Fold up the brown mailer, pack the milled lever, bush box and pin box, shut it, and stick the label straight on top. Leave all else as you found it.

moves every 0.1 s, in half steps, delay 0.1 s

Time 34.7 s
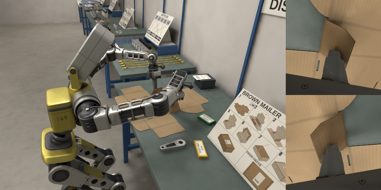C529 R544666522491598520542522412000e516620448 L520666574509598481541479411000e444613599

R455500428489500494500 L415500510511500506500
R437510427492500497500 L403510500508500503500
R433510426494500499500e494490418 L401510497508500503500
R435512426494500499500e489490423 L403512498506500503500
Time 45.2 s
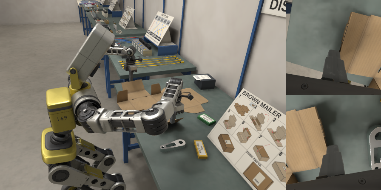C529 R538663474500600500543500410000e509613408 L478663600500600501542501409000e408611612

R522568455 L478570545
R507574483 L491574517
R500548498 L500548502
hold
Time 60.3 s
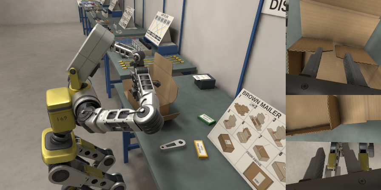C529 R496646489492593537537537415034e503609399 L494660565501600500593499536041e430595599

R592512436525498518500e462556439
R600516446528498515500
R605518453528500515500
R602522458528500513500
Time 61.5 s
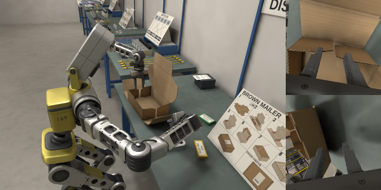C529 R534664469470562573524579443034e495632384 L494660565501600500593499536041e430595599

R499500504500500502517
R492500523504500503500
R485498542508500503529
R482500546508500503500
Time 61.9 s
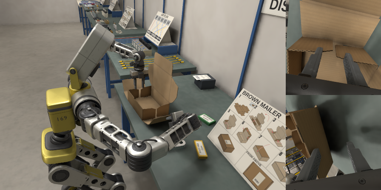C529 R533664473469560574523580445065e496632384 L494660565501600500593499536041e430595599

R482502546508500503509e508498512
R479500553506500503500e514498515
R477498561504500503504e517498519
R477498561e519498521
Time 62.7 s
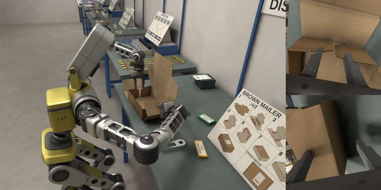C529 R524663495469555577521584449084e502632391 L494660565501600500593499536041e430595599

R486492532483500493500
R488488533477500490500
R488488533473500489495
R489490531473500489500
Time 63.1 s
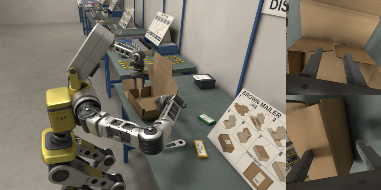C529 R521660502472566569526575439084e506627398 L494660565501600500593499536041e430595599

R489492531475500490494
R489496531475500490500
R489500529473500489497
R491504527471498489500
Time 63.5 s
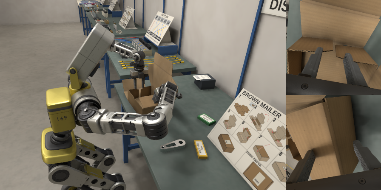C529 R518659509478580555531559426071e510618408 L494660565501600500593499536041e430595599

R492510523468498486493e507450568
R495518515458500483500
R501526506453502480491
R508532501452502472500
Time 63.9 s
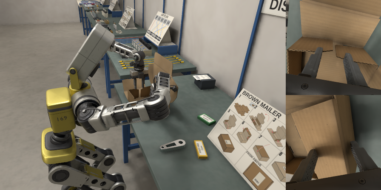C529 R517661512488595530536532413056e512608423 L494660565501600500593499536041e430595599

R512536500459502467487
R519536497477502468500
R521536497495500471490
R523532496505500472491
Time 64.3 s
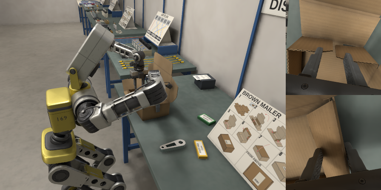C529 R519668511511599506538501408034e510600438 L494660565501600500593499536041e430595599

R522528500509500473489e495488493
R525524498510500475500
R523524496510500477490
R517524495507502485500
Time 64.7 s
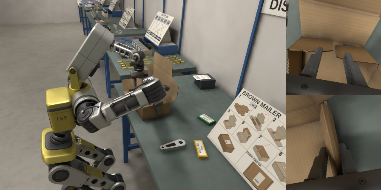C529 R524672511530594513539500408018e509598436 L494660565501600500593499536042e430595599

R511522496
R507514493
R505510493498500500492
R508510489
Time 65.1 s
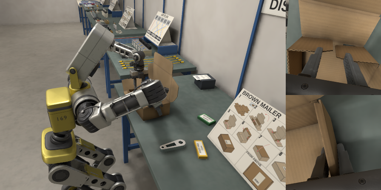C529 R525675511535592515538501408012e509598435 L494660565501600500593499536042e430595599

R506510489
R506518489
R506528491
R506538491498502502500
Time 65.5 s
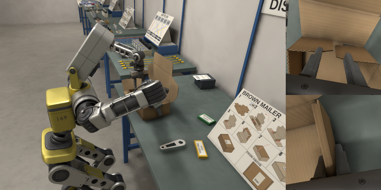C529 R525675510535592516539501408010e510598435 L494660565502600500593499536042e430595599

R506544491
R506544491
R506540491498500500503
R508542491
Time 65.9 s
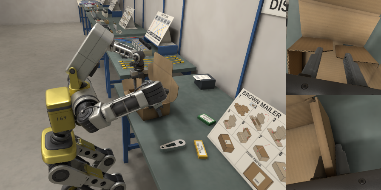C529 R525676510534593515539501408010e510599435 L494660565502600500593499536041e430595599

R508546491
hold
R508542491498502500497
R508528491
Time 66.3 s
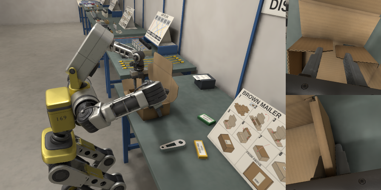C529 R525676510533593515539501408013e510599435 L494660565502600500593499536041e430595599

R509512493501500496496
R509508493
hold
hold
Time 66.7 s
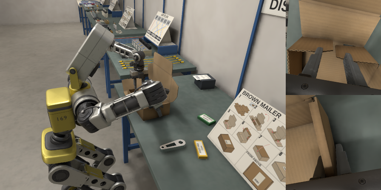C529 R525676510533593514539500408010e510599435 L494660565501600499593499536041e430595599

hold
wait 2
Le505514505
Re498498500 Le508532515
Le510546522
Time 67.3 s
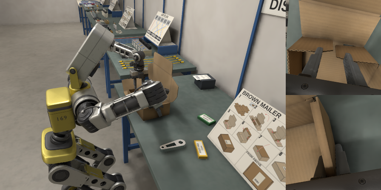C529 R525676510533593515539501408010e510599435 L494660565501600500593499536041e430596599

Le510552522
Le511554520
Le511552518
Le511552516
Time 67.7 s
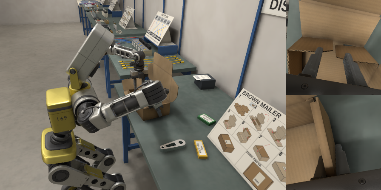C529 R525676510533593515539501408010e510599435 L494660565501600500593499536041e432605603

L498520502502500502493e512552512
L497488508500506502500
R507512493 L495452519496514497500
L485438538490530490500
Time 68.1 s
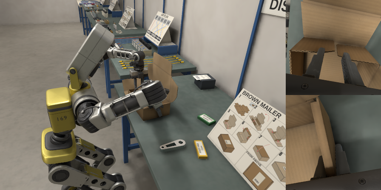C529 R525676510534593514539500408010e509599435 L493659566500600499594500534034e433613605

L477448553482548487500
L475464563480556484500
L475474565481556481500
L475488565480554474500
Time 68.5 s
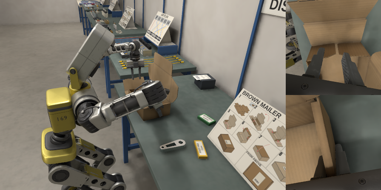C529 R525676510534593514539500408009e509599435 L488648577508599487600493504034e421615611

L475500565481552470500
L475510565481550468500
L477514565479550466500
L477518563480550464500
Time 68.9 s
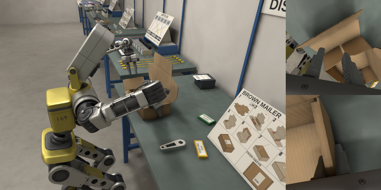C529 R525676510534593515539500408009e510599435 L482646591520592466590469468034e405623615

L480520559480548464500
L484534546480546462500
L491548527482544461500
L496544511489530470500
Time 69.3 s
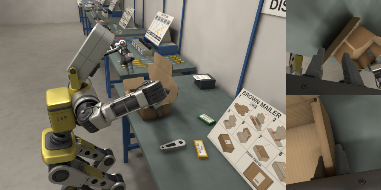C529 R525676510534593514539500408009e510599435 L478651603528578443561440448034e397630615

L502530500495516483500
L503522496498510489500
L503520494498508489500
L503520496496508489500
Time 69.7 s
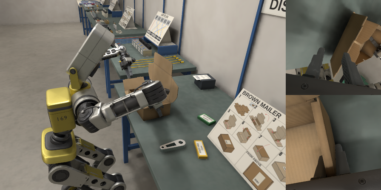C529 R525676510534593515539500408009e509599435 L477659605530569434541428443034e395633615

L505520497496508489500
L505522495498508489500
Re502504502 L505520493498508489500e502520500
Re502504502 L503520496495508491500e504536499
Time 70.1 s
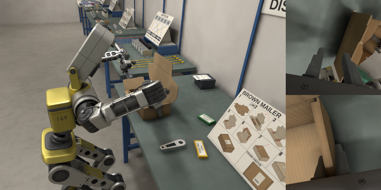C529 R525676510534593514539500408009e509599435 L478663604531564430531424443034e394634615

L500516500497506495500e504528499
Le500514498
hold
L500502498500500500500
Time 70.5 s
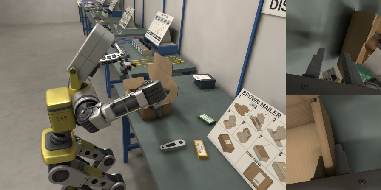C529 R525676510534593515539500408009e509598435 L478666603531562428525421443034e395639615

hold
L502500498500500500517
L515500486498502500500
L529500470494504497537
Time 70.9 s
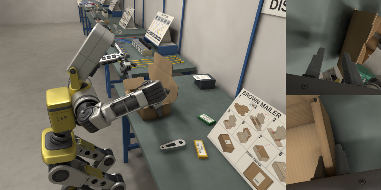C529 R525676510534593514539500408009e509598435 L478666603531562428524421444034e395639615

L532496455490502496500
L527492446490500496510
L526490442494500497500
L526492440494500499504
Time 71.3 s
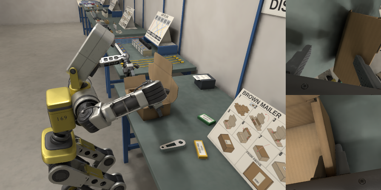C529 R525676510534593514539500408009e509598435 L484665594532557424522418448081e398641615

L526496440
L526500444
L522500451502502500500
L519498459504500501500e516496501
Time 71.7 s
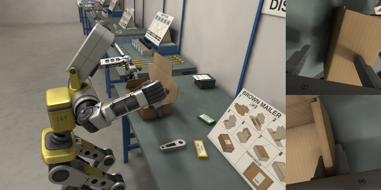C529 R525676510534593514538500408009e509598435 L489663581532554422521416450085e401643615

L517496462510500504500
L514492468515500507500
L513490470521502510500
L514488468527502511495
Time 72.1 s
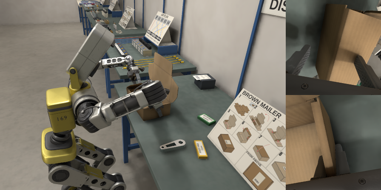C529 R525676510534593514538500408009e509598435 L493662573531560426523420445085e405642615

L514488468527500511500
L513490470525500510495
L513494472525500510500
L513500474525500510496
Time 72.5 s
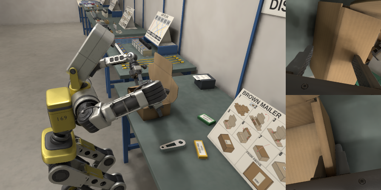C529 R525676510534593514538500408009e509598435 L496659566525575439528434431076e414639614

L513506474526500513500
L512510476532500514493
L507516483540500517500
Re502504502 L503524494545500520490e561466476
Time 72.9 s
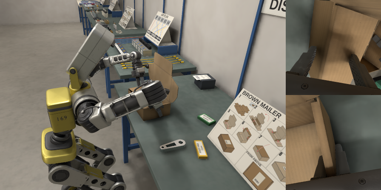C529 R525676510534593514538500408009e509598435 L498660560518588457534453418065e426635611

L504530503552500515500
L509536506554498507487
L512538514543498495500
L514538515527500484492
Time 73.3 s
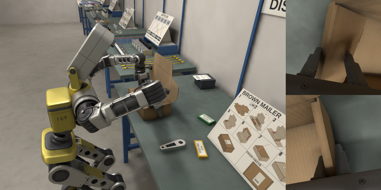C529 R526676509534593514538500408010e509598434 L499665561508599494538491408042e438628606

L513534518516500478500
L515532517510500475490
L515526519508500475488
L515530519508500475490
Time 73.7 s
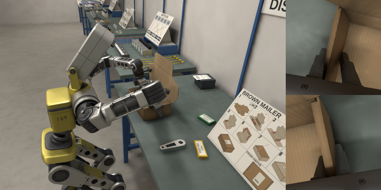C529 R526676509534593514538500407010e509598434 L501671564523597510538501407026e436629607

L509528518507498483500
L504524511
hold
L499510508502500500491
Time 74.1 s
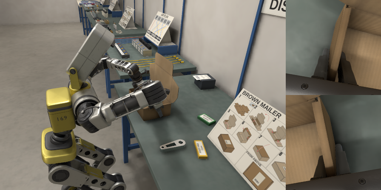C529 R526676509534593514538500407010e509598434 L503675566535593514538500407017e433632609

L498510512
L498510510
L498518512
L498526510
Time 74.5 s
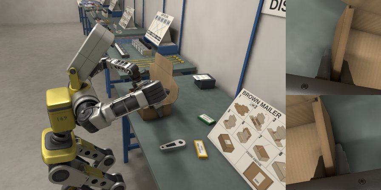C529 R526676509534593514538500407010e509598434 L503675567535593514537500407010e432632609

L498536510500498502500
L498544510
L498546510
L498542510500498502503
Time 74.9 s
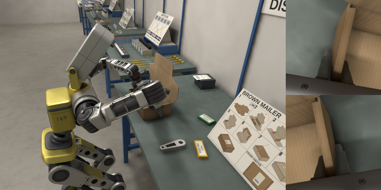C529 R526676509534593514538500407010e510598435 L503676567536592514538500407010e432633609

L498542510
L501544508
L501544508
R500512502500498498510 L501542508502500498507
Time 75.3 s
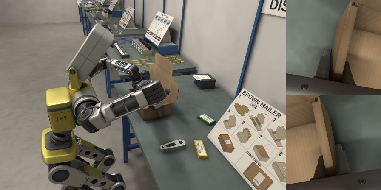C529 R526676509534593514538500407010e510598435 L502676567534593514538500408013e432633609

R503504505 L503522509502500498500
R505494507 L503494507
R507490507 L505486505
hold
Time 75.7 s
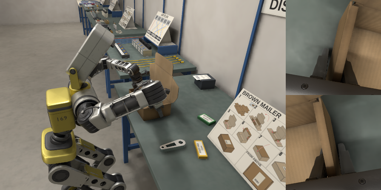C529 R526675510534593514538500408020e509598435 L502676568532594514538501408020e432633609

hold
hold
hold
hold
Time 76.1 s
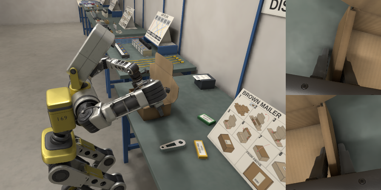C529 R527674510535593514539500408020e509598435 L503675568534593515538500408020e432632609

R500502500
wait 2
R500456500 L500456500
R501412496500500502540 L500412502500500500524
R501406482499500504540 L491402507495500503500
R506432466497502506528 L481414517491502507500
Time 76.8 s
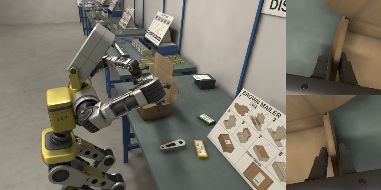C529 R527665510534593515539500408037e507595432 L503665568535593515538500408028e432628609

R512462441496502510500 L464426530484504511500
R514488415494500513500e488510425 L447438540477504516500e449482516
R517506399493500515500e487520419 L437448548470504519500e440490518
R518514395493502517500e487530419 L432452553468504521500
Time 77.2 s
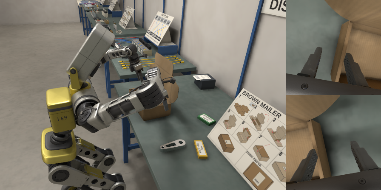C529 R529655497528595512538500408065e504594419 L495648574527596502536492407044e425623611

R518516394493502517500e485536422 L432454555468506521500
R518514394493502517500e480536428 L434458552472506520500
R520514394491502517500e478536436 L458474531484502513500
R520516394491502517500e477536441
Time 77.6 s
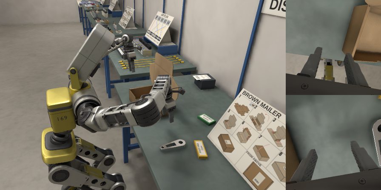C529 R533658473515599507537501407065e500601401 L480638586512597478535476410044e414622613

R520516394491502517500e476534447 L500502502500500502500
R517518399493502515500e477532456
R512534429494500511500
R509546461495500505500
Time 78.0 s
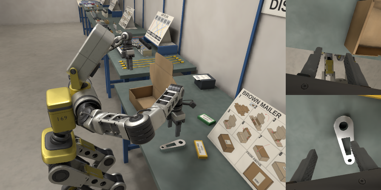C529 R536661450503600502536501407065e495609389 L478637587510596476535474410044e413622614

R505532485
R501512496
R500502502500500500500
hold
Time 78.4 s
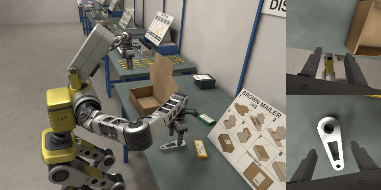C529 R538668445500600500536500407065e494613387 L478637587510597476535474410044e413622614

R500502500
R500520500
R500540500
R498548500500502500500
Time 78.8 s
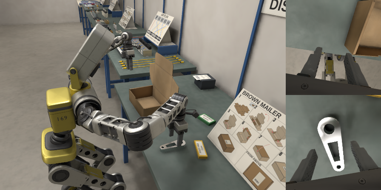C529 R538670445500600500536500407065e495613387 L478637587510597476535474410044e413622614

R498544500e505522497
R500526500e504518499
hold
L500500500
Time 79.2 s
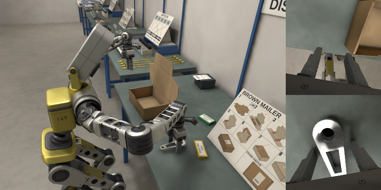C529 R537678445500600500535500406065e496617387 L478637587510597476535474410044e413622614

R500500500500500500463
R500500500
hold
hold
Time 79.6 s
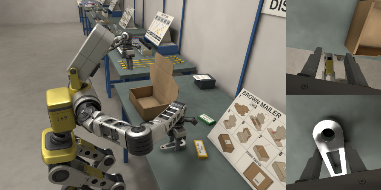C529 R537678445500600500535500406041e496617387 L478637587510597476535474410044e414622614

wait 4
R500498500
hold
hold
R495460517
R490424537
R484420560
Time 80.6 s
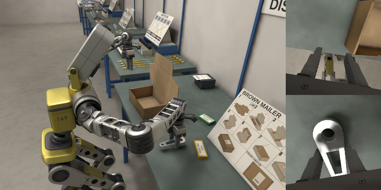C529 R537673448500600500535500406040e496616387 L478637587510597476535474410044e414622614

R481434578
R477440585e524450561
R475440587500498500500e521448566
R477442589e519454570
